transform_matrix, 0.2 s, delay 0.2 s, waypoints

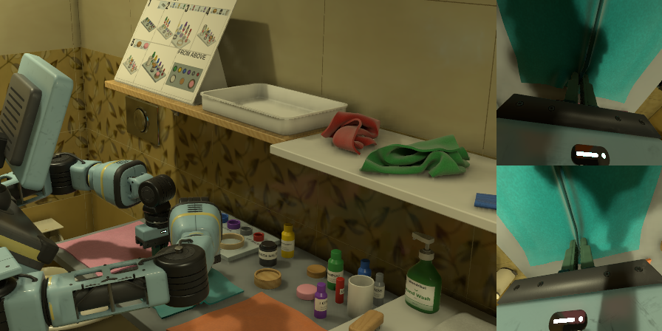R 574 -97 18, 1 1 -100, 100 8 1, 7. L 562 74 17, 0 -1 -100, -100 -8 0, 6. Base. Camera -137 -1422 832, 52 80 -31, 84 -54 0
right matrix: -0.084 0.996 0.010 0.574 0.996 0.084 0.006 -0.097 0.005 0.011 -1.000 0.018; gripper: 0.007
left matrix: 0.077 -0.997 -0.001 0.562 -0.997 -0.077 -0.011 0.074 0.011 0.002 -1.000 0.017; gripper: 0.006
base: 0.000 0.000 0.000

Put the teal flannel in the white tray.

right matrix: -0.079 0.997 0.005 0.574 0.997 0.079 0.005 -0.099 0.005 0.006 -1.000 0.041; gripper: 0.005
left matrix: 0.074 -0.997 -0.006 0.562 -0.997 -0.074 -0.007 0.074 0.006 0.006 -1.000 0.040; gripper: 0.005
